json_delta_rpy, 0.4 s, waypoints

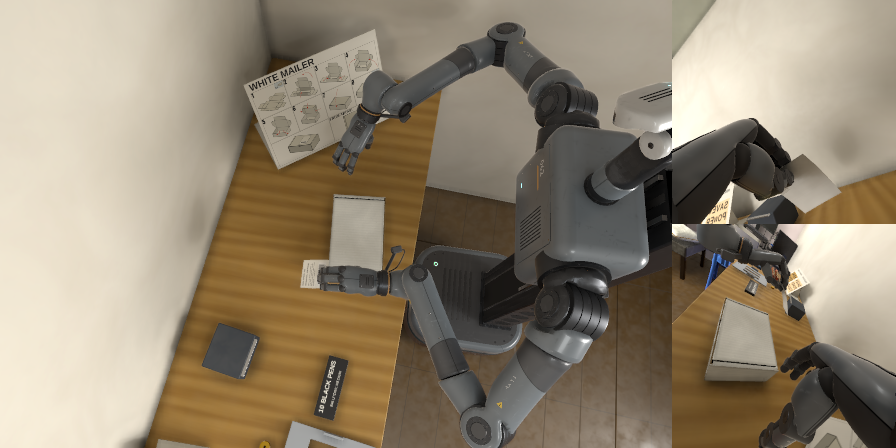R 523 -198 164, 0 0 -100, 50 87 0, 80, tips 17 -2 124, 28 95 125, 6 95 125, -17 95 121. L 560 159 184, 82 -2 -57, -56 -22 -80, 0, tips 17 -40 123, 24 -52 124, 6 -54 125, -13 -51 120. Base. Camera 486 406 1309, 6 -33 -94, -99 -15 -1

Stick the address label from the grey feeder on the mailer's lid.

{"right": {"position": {"x": 0.1, "y": 0.5, "z": 0.1}, "rotation": {"roll": 0.2, "pitch": 0.0, "yaw": 0.1}, "thumb": {"thumb_x": 0.1, "thumb_y": -0.1, "thumb_z": 0.0}, "index": {"index_x": -0.1, "index_y": -0.5, "index_z": -0.6}, "middle": {"middle_x": 0.0, "middle_y": -0.1, "middle_z": 0.1}, "ring": {"ring_x": -0.3, "ring_y": 0.3, "ring_z": 0.0}}, "left": {"position": {"x": -48.6, "y": -112.5, "z": 2.9}, "rotation": {"roll": -4.7, "pitch": 0.4, "yaw": 7.1}, "thumb": {"thumb_x": 1.3, "thumb_y": -7.4, "thumb_z": -2.8}, "index": {"index_x": -0.9, "index_y": 7.2, "index_z": -3.0}, "middle": {"middle_x": 0.0, "middle_y": 2.0, "middle_z": -2.0}, "ring": {"ring_x": 0.1, "ring_y": -0.1, "ring_z": 0.0}}, "base": {"forward": -0.1, "left": 0.0, "turn_left": 0.0}}
